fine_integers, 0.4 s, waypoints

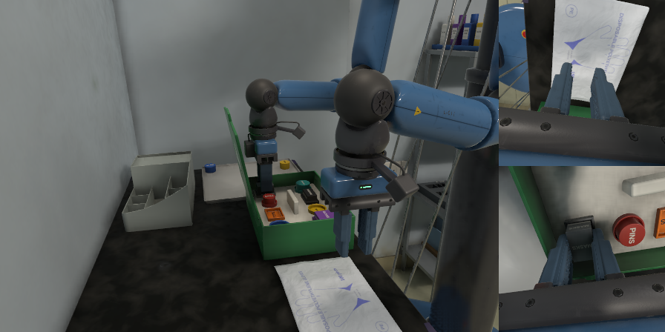R 432 -91 73, 0 1 -100, 1 100 1, 27. L 367 282 122, 0 0 -100, 100 -2 0, 26. Base. Camera 581 717 432, -13 -93 -35, -99 16 -5
43179,-9121,7296,203,31405,79,2719,36713,28236,12156,22370,22027,38,2578,0,0,0

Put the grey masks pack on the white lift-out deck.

43219,-9115,6474,333,31401,-44,3219,36716,28229,12160,22392,22070,138,2578,-22,13,0
